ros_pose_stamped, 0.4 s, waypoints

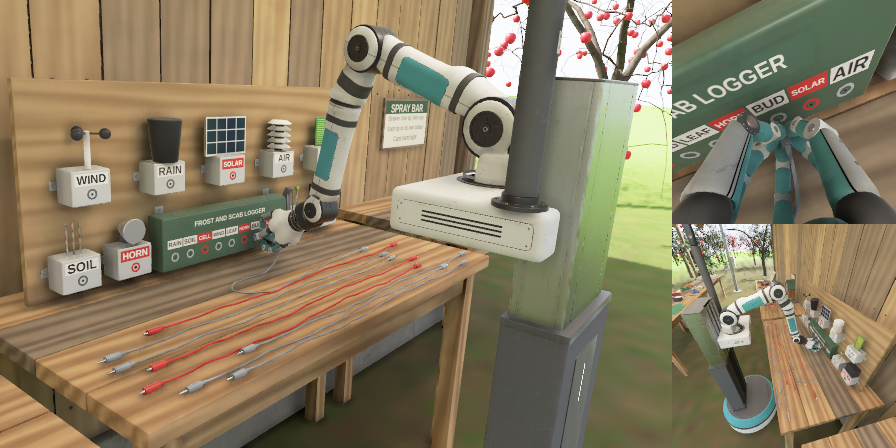R 728 -54 56, 86 -9 -51, -52 -23 -82, 8, tips 0 -10 140, 10 -2 145, 8 10 142, -9 9 142, -10 -3 145. Base. Camera -370 1099 514, 58 -78 -25, -79 -60 6
pose: {position: {x: 0.7281, y: -0.0537, z: 0.0562}, orientation: {x: -0.668, y: 0.556, z: -0.411, w: 0.275}}
gripper: {position: 0.0075}
thumb: {thumb_x: 0.0000, thumb_y: -0.0097, thumb_z: 0.1404}
index: {index_x: 0.0104, index_y: -0.0024, index_z: 0.1453}
middle: {middle_x: 0.0083, middle_y: 0.0096, middle_z: 0.1421}
ring: {ring_x: -0.0089, ring_y: 0.0093, ring_z: 0.1418}
little: {little_x: -0.0104, little_y: -0.0028, little_z: 0.1455}
base: {forward: 0.0000, left: 0.0000, turn_left: 0.000}

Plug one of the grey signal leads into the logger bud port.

pose: {position: {x: 0.7414, y: -0.0534, z: 0.0560}, orientation: {x: -0.668, y: 0.556, z: -0.412, w: 0.275}}
gripper: {position: 0.0131}
thumb: {thumb_x: 0.0000, thumb_y: 0.0068, thumb_z: 0.1285}
index: {index_x: -0.0266, index_y: 0.0083, index_z: 0.1103}
middle: {middle_x: -0.0108, middle_y: -0.0154, middle_z: 0.1161}
ring: {ring_x: 0.0112, ring_y: -0.0147, ring_z: 0.1167}
little: {little_x: 0.0265, little_y: 0.0082, little_z: 0.1105}
